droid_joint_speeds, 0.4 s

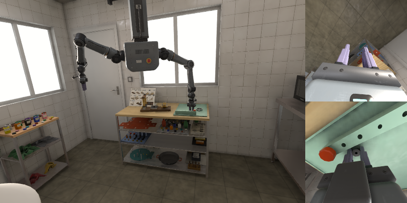R joints 27 70 -124 75 5 -3 -32, 69 -576 23, 0 -1 -100, 73 68 0, 25. L joints 31 126 -71 118 -47 13 2, 169 620 416, 0 0 -100, 100 0 0, 40. Torso joints 764. Base. Camera -1606 239 655, 95 -19 -25, -21 -97 -7

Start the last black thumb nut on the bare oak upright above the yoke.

[0.05, 0.10, 0.00, 0.12, -0.04, -0.02, -0.05, 1.00, 0.00, 0.00, 0.00, 0.00, 0.00, 0.00, 0.00, 0.57, 0.000, 0.000, 0.000, 0.000]
